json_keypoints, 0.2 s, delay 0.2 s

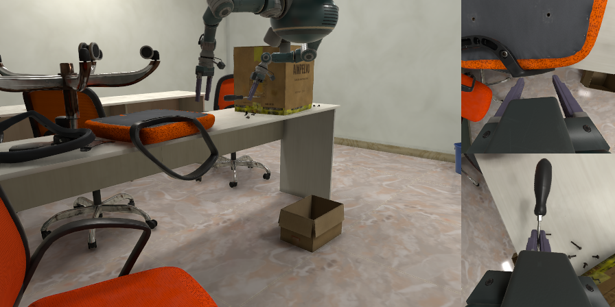R 383 -52 867, 17 38 -91, 91 -41 0, 5. L 233 385 911, 13 7 -99, 30 -95 -3, 60. Camera -1031 1351 1075, 72 -64 -25, -67 -74 -1
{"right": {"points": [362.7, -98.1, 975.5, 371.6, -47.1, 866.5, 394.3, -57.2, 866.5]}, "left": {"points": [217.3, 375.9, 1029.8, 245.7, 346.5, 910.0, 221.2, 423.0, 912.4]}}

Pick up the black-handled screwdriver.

{"right": {"points": [362.6, -98.4, 975.7, 373.7, -48.0, 866.9, 392.3, -56.2, 866.8]}, "left": {"points": [218.7, 422.9, 1014.6, 256.7, 402.2, 895.7, 209.7, 467.5, 896.5]}}
